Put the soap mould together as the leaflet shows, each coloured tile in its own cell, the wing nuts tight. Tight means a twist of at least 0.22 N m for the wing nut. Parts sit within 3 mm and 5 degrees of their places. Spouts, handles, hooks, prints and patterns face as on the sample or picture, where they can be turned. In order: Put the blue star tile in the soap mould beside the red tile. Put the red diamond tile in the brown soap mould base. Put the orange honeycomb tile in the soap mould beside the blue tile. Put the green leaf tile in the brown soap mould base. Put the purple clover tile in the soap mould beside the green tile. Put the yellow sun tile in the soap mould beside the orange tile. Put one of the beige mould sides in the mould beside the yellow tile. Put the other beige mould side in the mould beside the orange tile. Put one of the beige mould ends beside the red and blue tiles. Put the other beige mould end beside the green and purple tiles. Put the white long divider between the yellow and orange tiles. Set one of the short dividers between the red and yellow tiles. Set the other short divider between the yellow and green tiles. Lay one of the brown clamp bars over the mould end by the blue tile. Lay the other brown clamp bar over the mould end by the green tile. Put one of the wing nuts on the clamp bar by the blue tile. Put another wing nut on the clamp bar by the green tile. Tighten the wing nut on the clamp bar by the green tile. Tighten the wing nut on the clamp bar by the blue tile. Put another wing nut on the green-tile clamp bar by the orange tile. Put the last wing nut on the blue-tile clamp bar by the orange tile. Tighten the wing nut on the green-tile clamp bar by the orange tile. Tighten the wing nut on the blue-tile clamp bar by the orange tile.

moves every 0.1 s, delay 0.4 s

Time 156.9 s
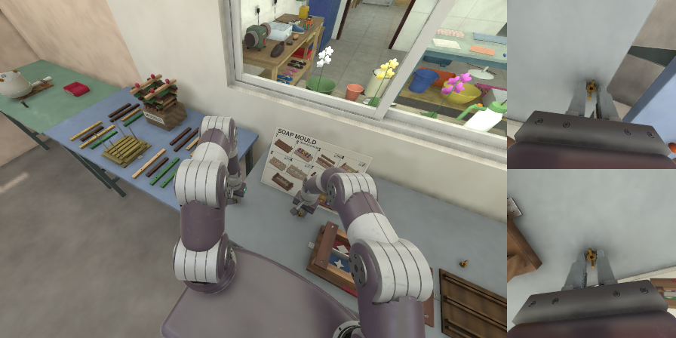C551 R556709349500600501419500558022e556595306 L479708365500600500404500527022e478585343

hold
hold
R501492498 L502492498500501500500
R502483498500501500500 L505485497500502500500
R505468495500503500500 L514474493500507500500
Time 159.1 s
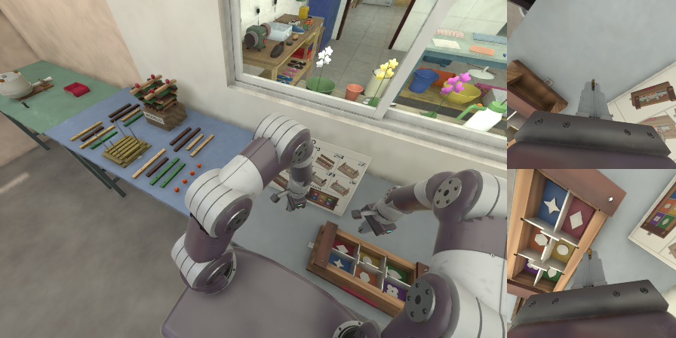C551 R609678314499600501486499599003e588563279 L544681340500600500488500599003e517565314

R549498467499522499500 L545502480500524499500
R547501468499521499500 L537507484499519499500
R542508472499519499500 L524510490499513499500
R534512477500515499500 L511509495500507499500
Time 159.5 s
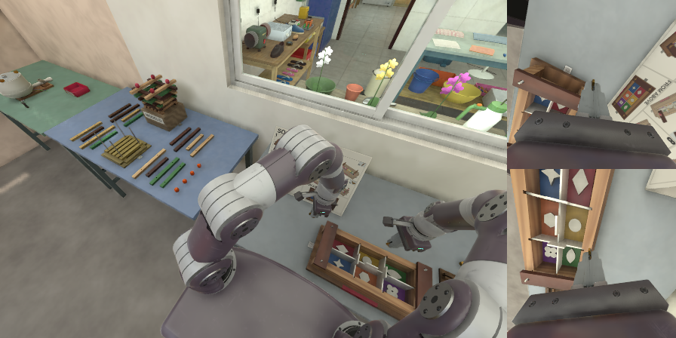C551 R629677301500600502517499599003e599564270 L565678331499600500527500596003e527569307

R521513485500510499500 L502505498
R510509492500505499500 L499501499
R503505496
R500501498
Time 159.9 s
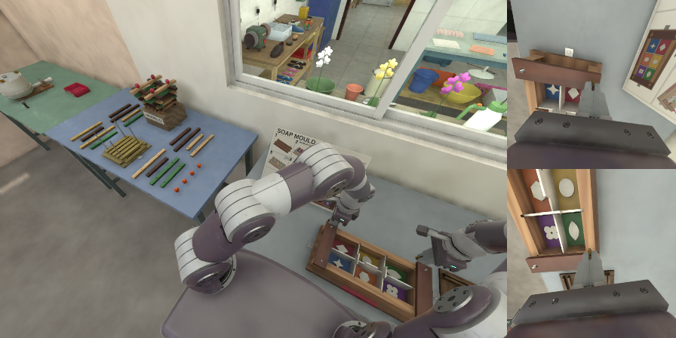C551 R648679289500600501544499590003e609569265 L579681325500600500549500587003e533575305

hold
hold
hold
hold
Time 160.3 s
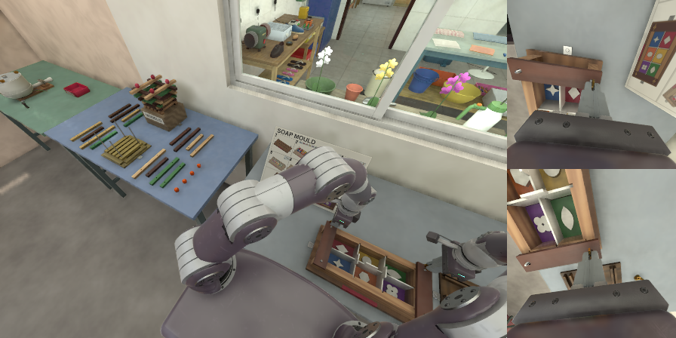C551 R652683286500600501549499587003e612572264 L579682325500600500550500587003e533575305

R497498501 L497499501
hold
hold
hold
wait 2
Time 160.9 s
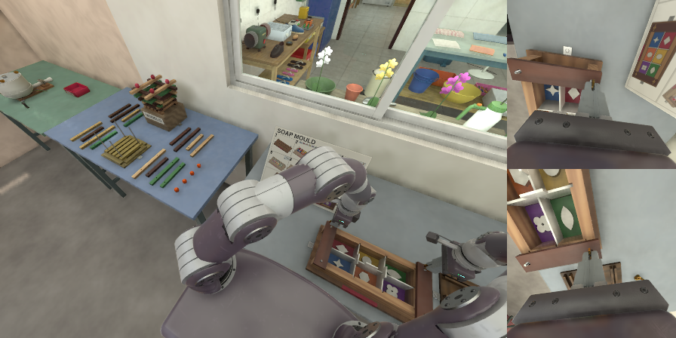C551 R652683286500600501549499587003e611572264 L579682325500600500550500587003e533575305

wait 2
R498500500
R499501499
R499503499499501500500
R499504499
R499505499
R499504500
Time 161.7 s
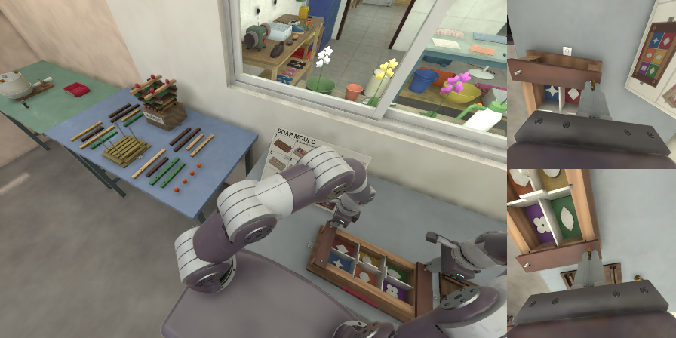C551 R652683286500600501549499587003e611572264 L579682325500600500550500587003e533575305

R498502500
R499500500
R499500500
hold
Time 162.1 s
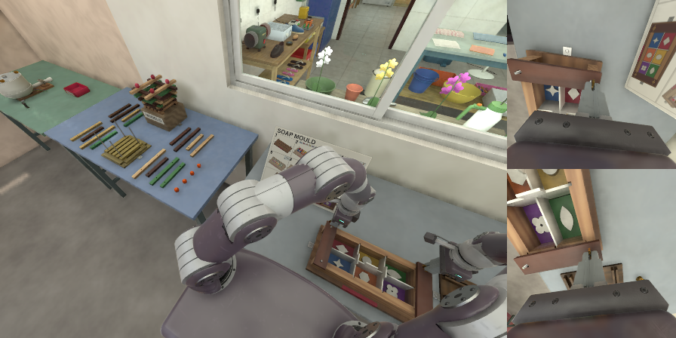C551 R652685286500600500550500587003e612574265 L579682325500600500550500587003e533575305

hold
R499500500500522500500
R499500500500544500500
R499500500500555500500
R499500500500556499500
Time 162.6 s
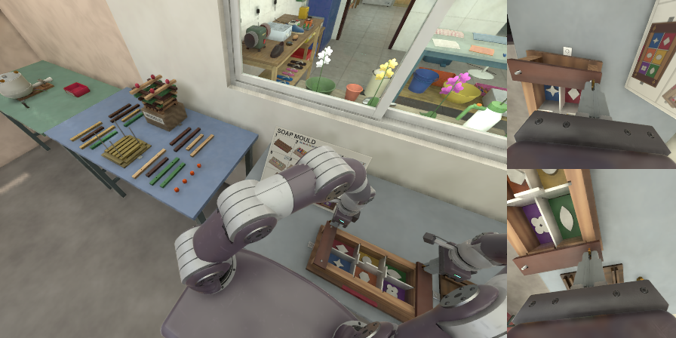C551 R652686286500600500550500587003e613574265 L579682325500600500550500587003e534576305

R499500501500556499500
R499500501500553500540
R499500501500534500540
R499500500500514500532
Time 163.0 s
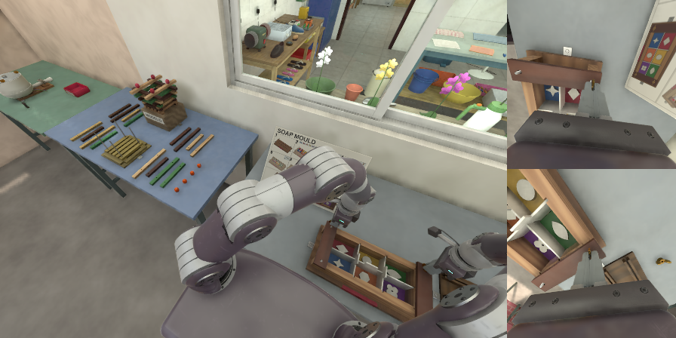C551 R652686286500600500594500535003e613574265 L579682326500600500550500587003e534576305

hold
hold
hold
hold
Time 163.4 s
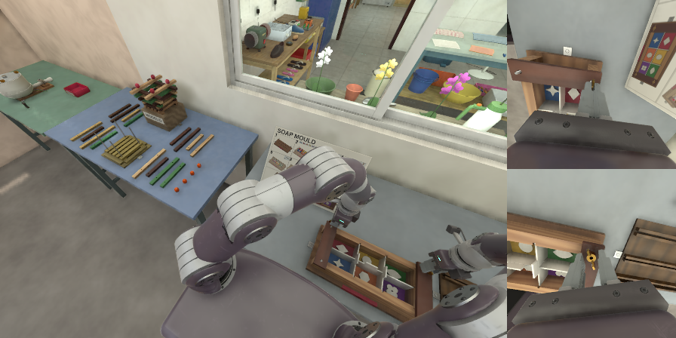C551 R652686286500600500599500486043e612574265 L579682325500600500550500587003e533576305

R499499500
hold
hold
hold
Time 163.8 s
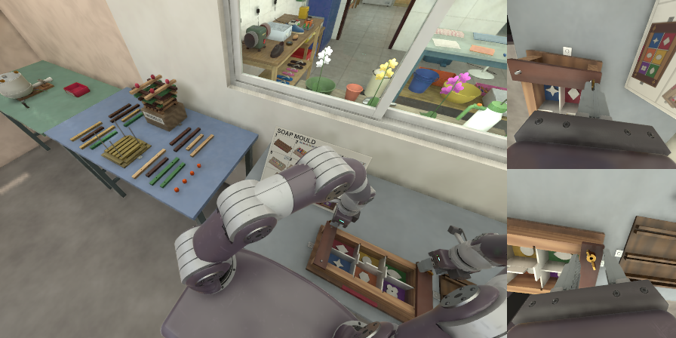C551 R652686286500600501599500485044e613574265 L579682325500600500550500587003e533575305

R493498491500495500500
R487498482500490500500
R479498480500487500500
R474498487500487499500
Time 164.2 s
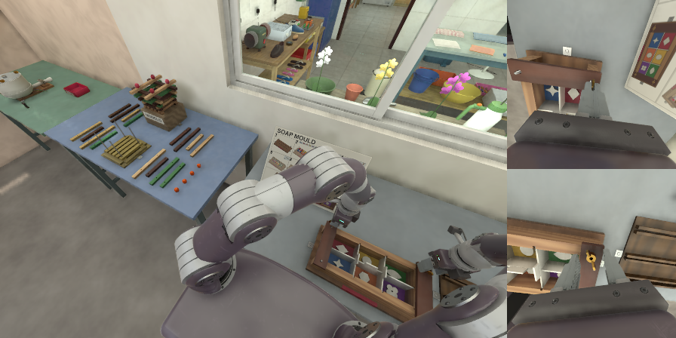C551 R652686286500600501599500485044e612574265 L579682325500600500550500587003e533575305

R476499503500487500500
R480500518499487501500
R491499528499487500500
R502499529500487500500
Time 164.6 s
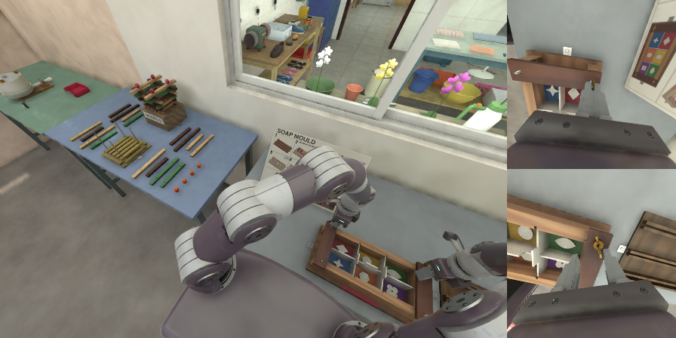C551 R644686280501600501600499503044e609570262 L579682325500600500550500587003e533575305

R516499517501487500500
R525499501501487500500
R525499481501487500500
R518499466501487500500
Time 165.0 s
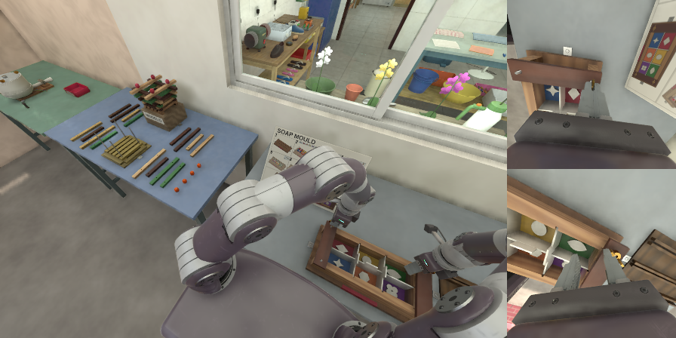C551 R642686289501600499598500520044e607571267 L579682326500600500550500587003e534575305

R502499463500488499500
R487499471500488499500
R476499491500487500500
R473499508499487500500
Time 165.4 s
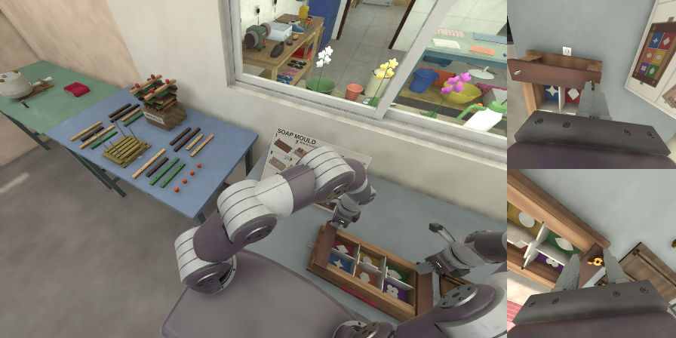C551 R650686283500600500593500538044e612573263 L579682325500600500550500587003e533575304

R478499522499487500500
R488499527500487500500
R506499523500487501500
R522499512500487500500
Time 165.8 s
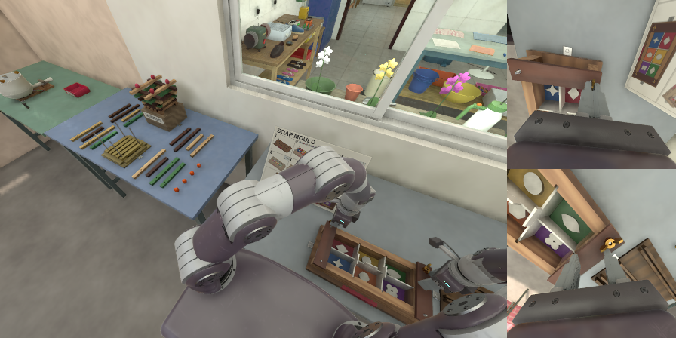C551 R643686279501600500583499556044e609569261 L579682326500600500550500587003e533575305

R532499494501487500500
R533499478501487499500
R519499468501488499500
R500499469500488500500
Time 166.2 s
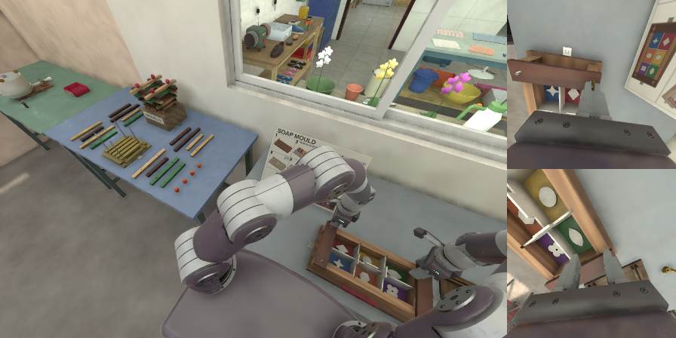C551 R647686287500600499571500571043e610572266 L579682325500600500550500587003e534575305

R482498481500487500500
R471498496499487500500
R470499511499487500500
R476499520500487500500
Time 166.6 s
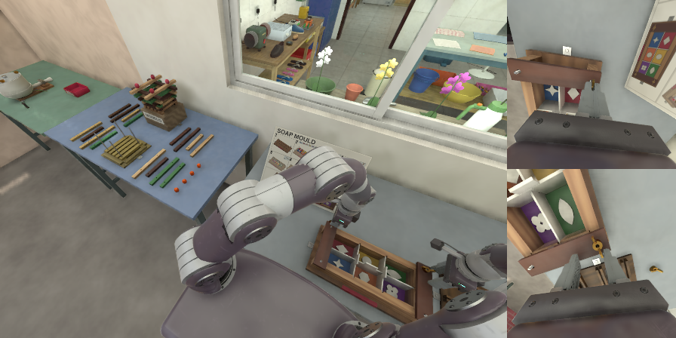C551 R653686277500600501559499581044e613573259 L579682325500600500550500587003e533575305

R495499523500487500500
R514499521500487500500
R531499509501487500500
R538499495501487500500
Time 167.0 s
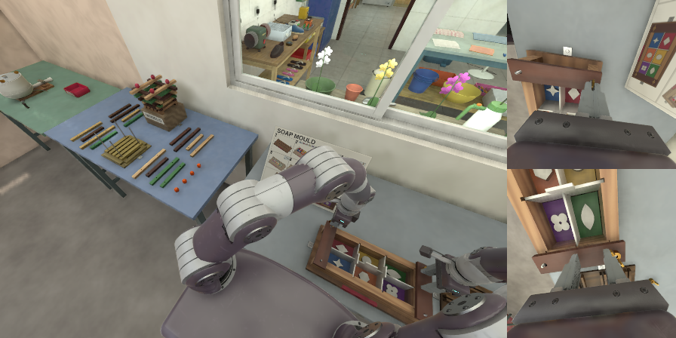C551 R643686279500600500543500590044e609570262 L579682326500600500550500587003e533575305

R531499481501488499500
R514500473500488499500
R492498476500488499500
R476498484500487499500
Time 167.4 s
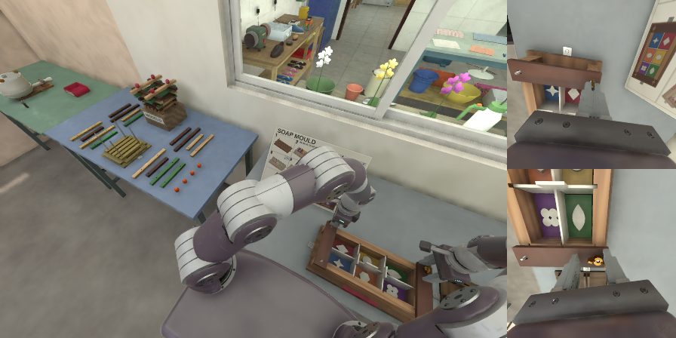C551 R653686283500600500525500597044e614574263 L579682325500600500550500587003e534576305

R469498497500487500500
R470499508499487501500
R485499519500487500500
R502500524500487500500
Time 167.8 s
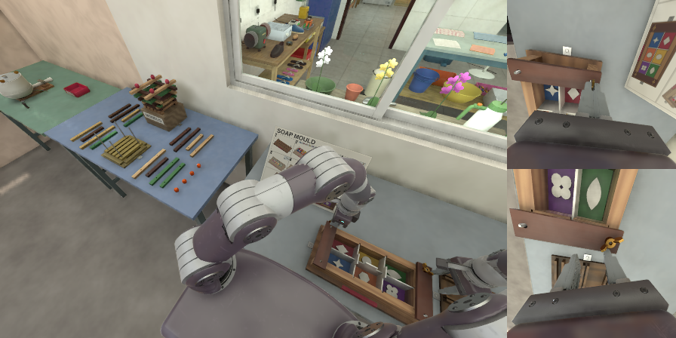C551 R653686275501600501507499600044e613572258 L579682325500600500550500587003e533575305

R517500518500487500500
R523499510500487500500
R515498508501487500500
R501499510501489500500
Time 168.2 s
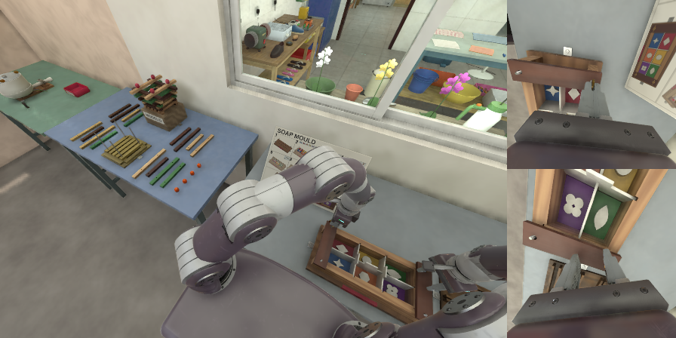C551 R647686281501600500488500599043e611572263 L579681326500600500550500587003e534575305

R494499508501493500500
hold
hold
R499499499500500499500
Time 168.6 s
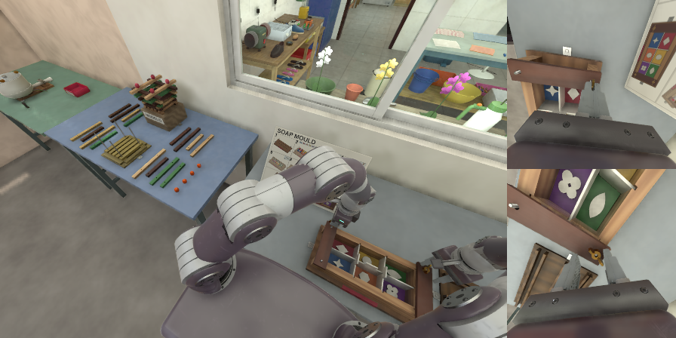C551 R652687286500600500469500595044e613575264 L579682325500600500550500587003e533575305

hold
hold
R499499500500500500460
R499498500500500500460
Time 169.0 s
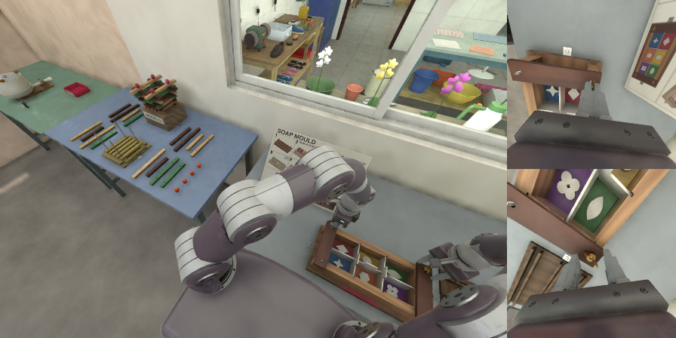C551 R652686286500600500468500595044e613574265 L579682325500600500550500587003e533575305

R499498499500500500471
hold
R499498500500503500500
R499498500500517500500
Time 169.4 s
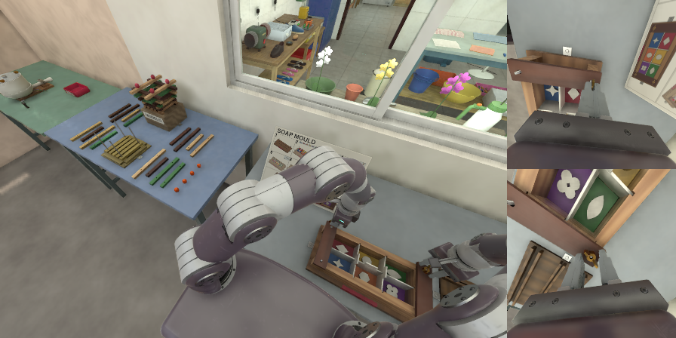C551 R652687286500600500468500595003e613575265 L579682325500600500550500587003e533575305

R499498500500534500500
R499498500500542500500
R499498500500544500500
R499498500500545500500
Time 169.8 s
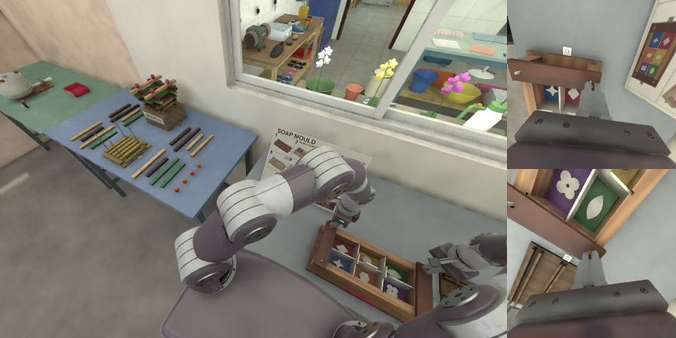C551 R652687286500600500477500597003e613575265 L579682325500600500550500587003e533575305

R499498500500545500500
R499498500500540500500
R499498500500536500500
R499498501500531500500
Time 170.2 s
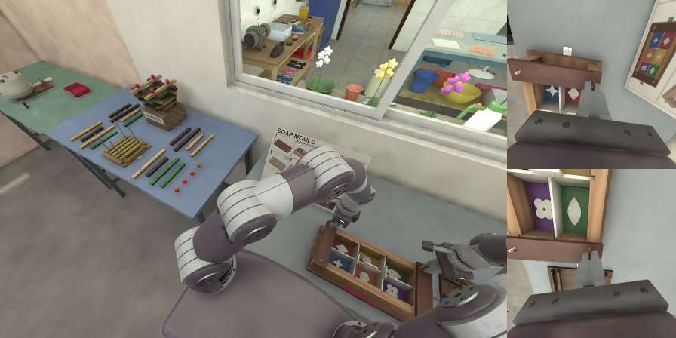C551 R652687286500600500538500592003e613575265 L579682325500600500550500587003e533575305

R499498501500526500500
R499498501500516500500
hold
hold
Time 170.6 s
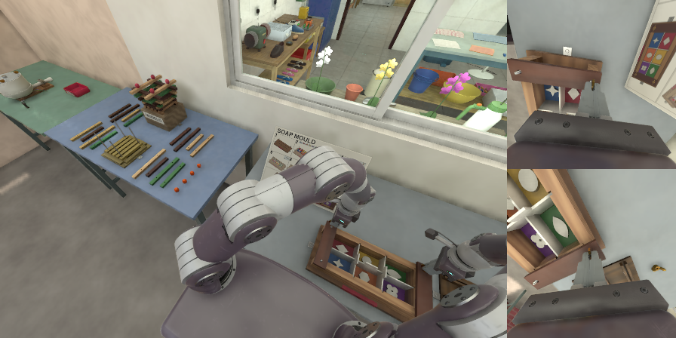C551 R652687286500600500579500561003e613575265 L579682325500600500550500587003e533575305

hold
hold
hold
L498501499
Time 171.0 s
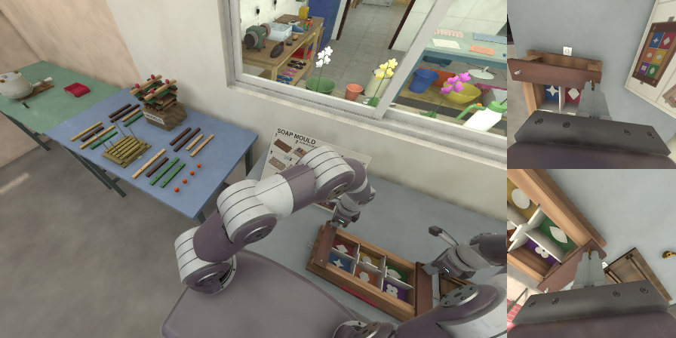C551 R652687286500600500586500551003e613575265 L579682326500600500550500587003e533575305

L498502499
L498504499
L499504499
L499505499
L499504500
L498503500
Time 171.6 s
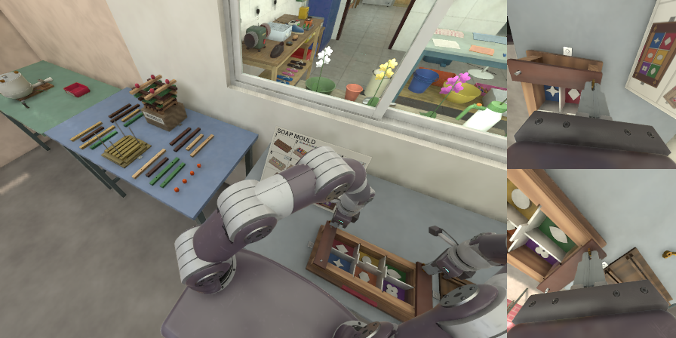C551 R652687286500600500586500551003e613575265 L579683325500600500550500587003e534576305

L498502500
hold
hold
L498500500500522500500
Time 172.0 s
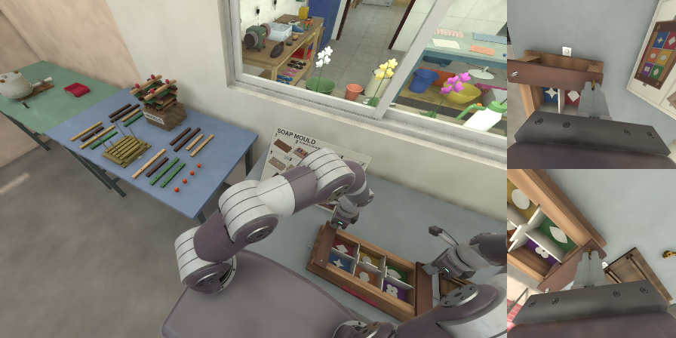C551 R652687286500600500586500550003e613575265 L579685325500600500550500587003e534578305

L498500500500544499500
L498500500500555499500
L498500500500556500500
L498500500500556500500
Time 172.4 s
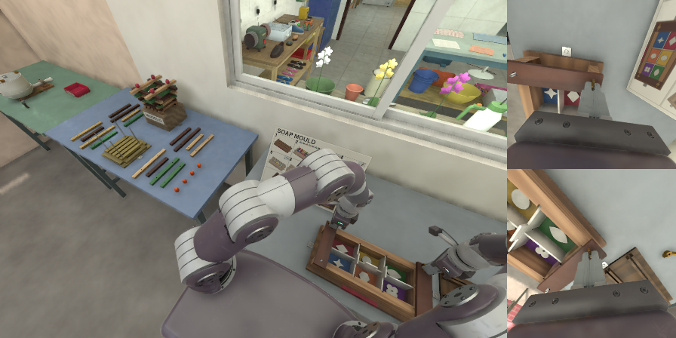C551 R652687286500600500586500550003e613575265 L579685325500600500559500581003e534578306

L499500500500552500540
L499500500500534500540
L499500500500513500532
hold
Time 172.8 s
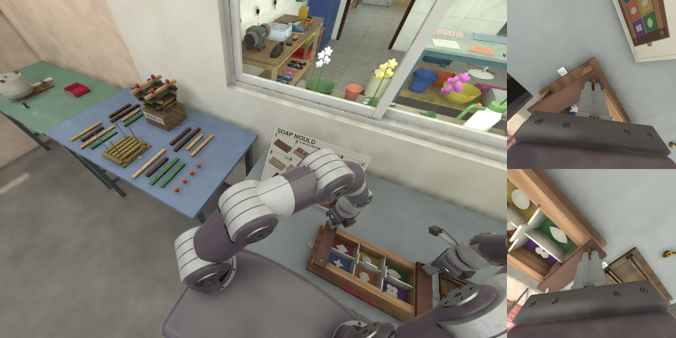C551 R652687286500600500586500550003e613575265 L579685325501600501599499515003e534577305

hold
hold
hold
hold
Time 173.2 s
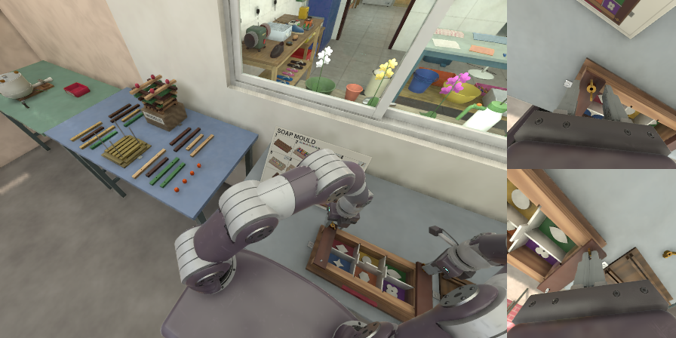C551 R652687286500600500586500550003e613575265 L579685325500600501599500485044e534578305

L493499491500495500500
L487498483500490500500
R499498501501501499500 L479498481500487500500
L474499487500487500500
L476500504499487500500
L480500519499487500500
L491500528500487500500
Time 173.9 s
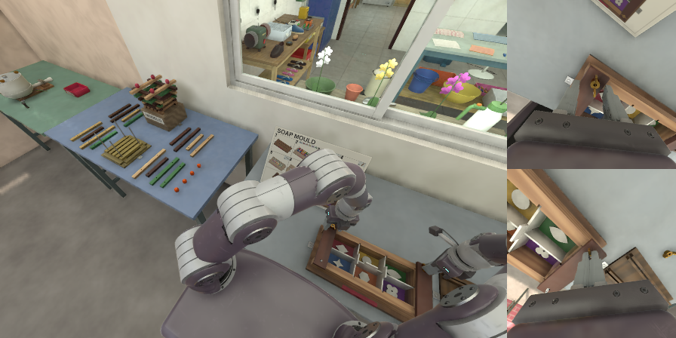C551 R652687286500600500587500550003e613575265 L576685321500600501600500494044e533574303

L502499528500487500500
L516499517500487500500
L525499501501487500500
L525499480501487500500
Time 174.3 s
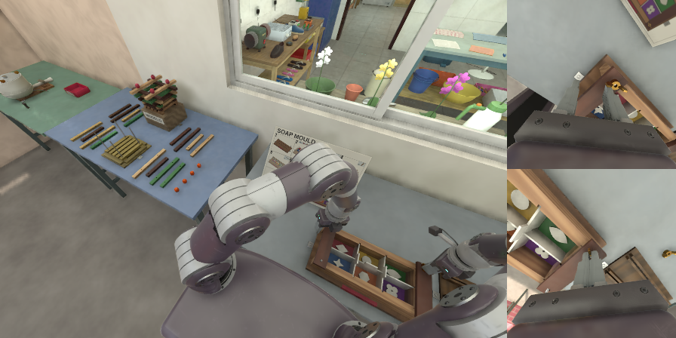C551 R652687286501600500587500550003e613575265 L567685325501600500599499515044e529572307

L518499466501487500500
L502499464500488499500
L486500472500488499500
L476500491499487500500
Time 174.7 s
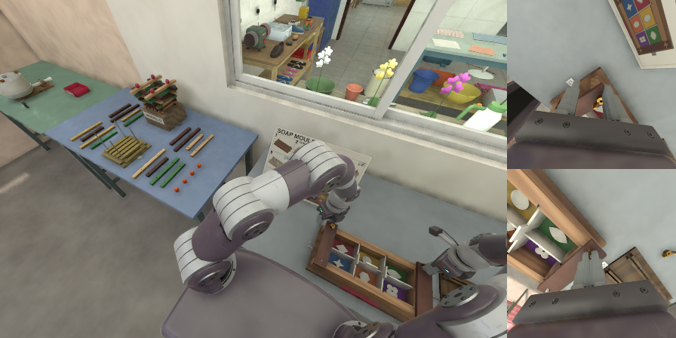C551 R652687286501600500587500550003e613575265 L574685328500600500595500531043e533576306

L473500508499487501500
L479499522499487500500
L488500527500487500500
L506499523500487500500
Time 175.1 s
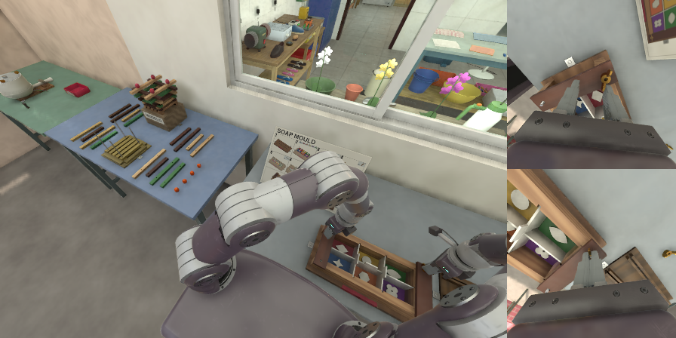C551 R652687286500600500587500550003e612574265 L574685316501600501588499547044e532573301

L522499512500487500500
L531499494501487500500
L531499478501487500500
L518499469501488500500
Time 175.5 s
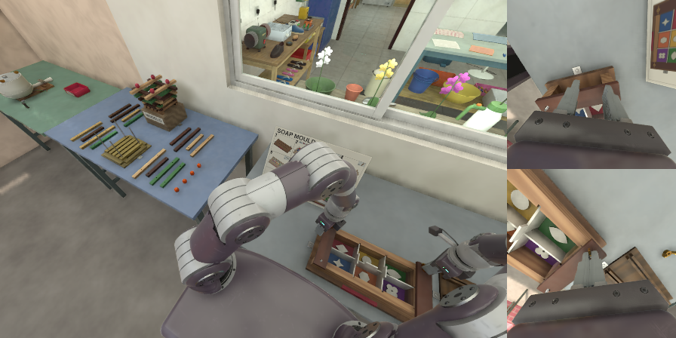C551 R652687286501600500587499550003e613575265 L568685324501600500577499563043e530573306

L500500469500488499500
L483499482500487499500
L471500496499487500500
L471500511499487500500
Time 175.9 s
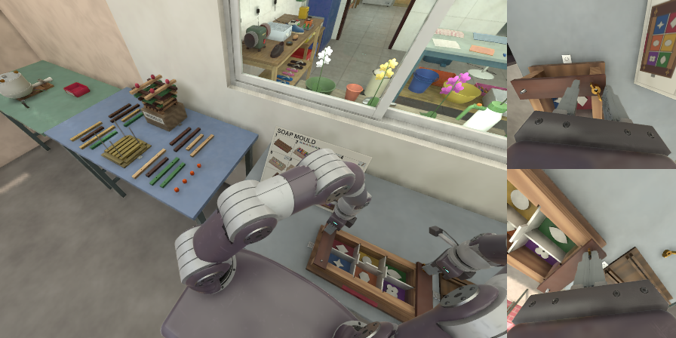C551 R652687286500600500587500550003e612574265 L580685320500600500564500577044e535577302

L477500520499487500500
L495499523500487500500
L514499520500487501500
L530499509501487501500
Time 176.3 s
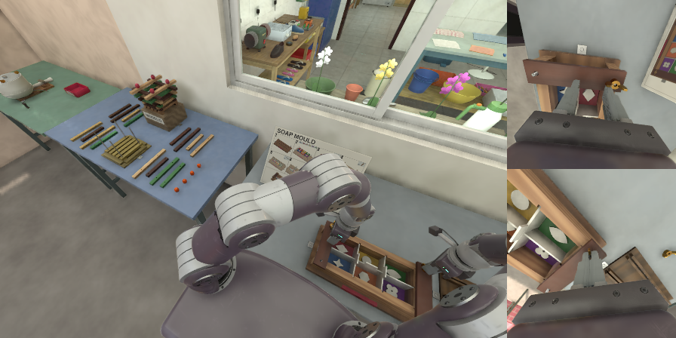C551 R652687286500600500587500550003e612575266 L572686316501600500547499588044e532573301

L538499495501487500500
L531499481501488499500
L513499473500488499500
L492499477500487499500
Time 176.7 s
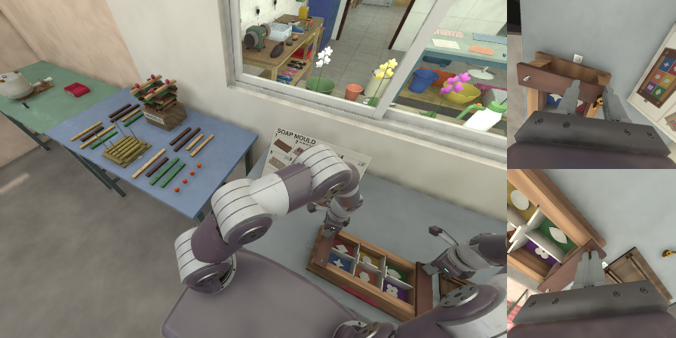C551 R652687286501600500587499550003e613575265 L576686323499600500529500596043e534576305

L477499485500487499500
L469500497500487500500
L470500508499487501500
L484500519499487500500
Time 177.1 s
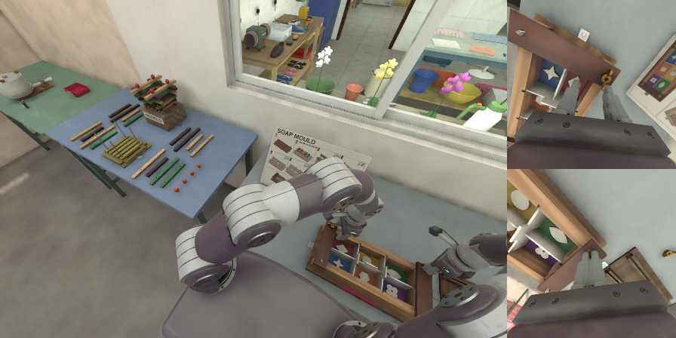C551 R652687286500600500587500550003e612574265 L584686316500600501514499599044e536578299

L501499524500487500500
L516500518500487500500
L523499509500488500500
L514499507500488500500
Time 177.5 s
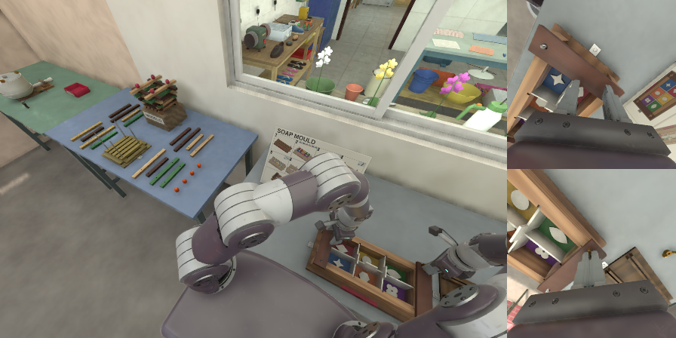C551 R652687286501600500587499550003e613575265 L573686317501600500495500600043e532574302

L501499510501488500500
L495500508500492499500
hold
L498499501500500500500
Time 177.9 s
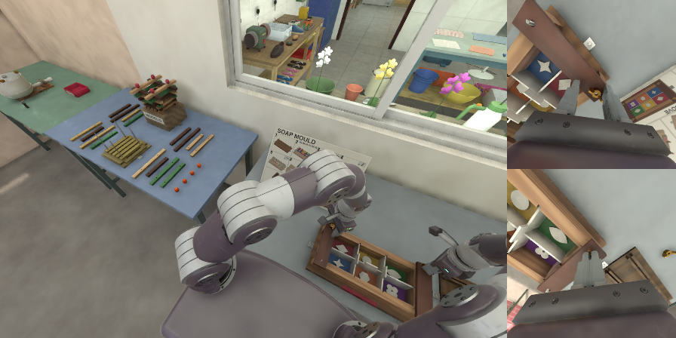C551 R652687286500600500587500550003e612575265 L580686323500600500475500597044e535578304

hold
hold
L499499499500500500460
L499499499500500500460
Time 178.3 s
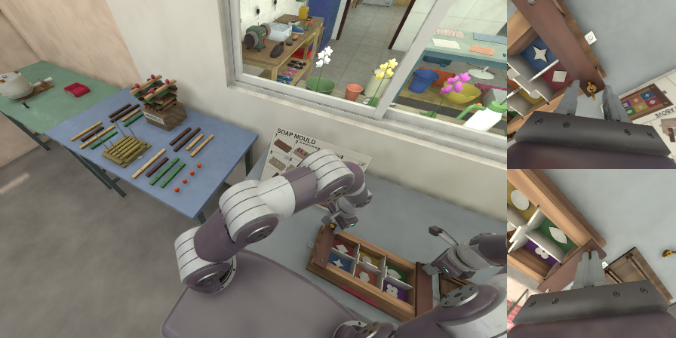C551 R652687286501600500587500550003e613575265 L579686325501600500468500595044e534578306

L499499500500500500462
hold
L498499500500503499500
L499499500500517499500
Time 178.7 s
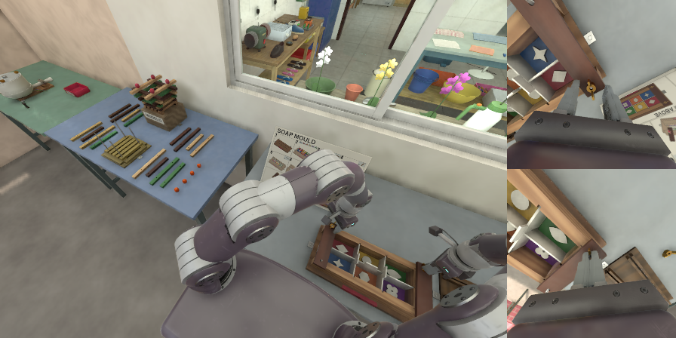C551 R652687286500600500587500550003e613574265 L579686325500600500468500595008e535578306

L499499500500534500500
L499499500500543500500
L499499500500544499500
L498499500500545499500
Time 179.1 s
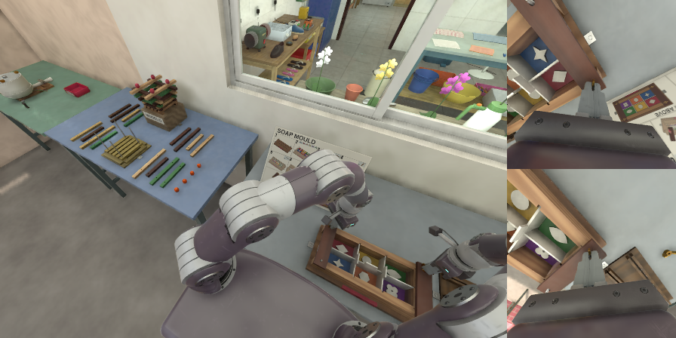C551 R652687286500600500587500550003e612574265 L579686325500600500472500596003e534578306

L499499500500544499500
L499499500500540499500
L499499500500536499500
L499499500500531499500
